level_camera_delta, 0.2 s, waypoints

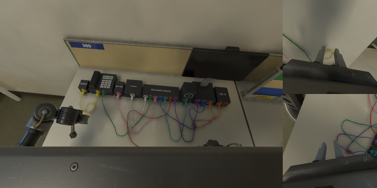R 313 744 83, -34 92 21, -49 -36 79, 24. L -351 747 256, -11 96 26, -98 -15 12, 30. Base. Head 0 60. Camera 829, 0 87 50, 100 0 0

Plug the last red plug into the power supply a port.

R450503515509516510500 L460503462489501498500 B500500500 E500499
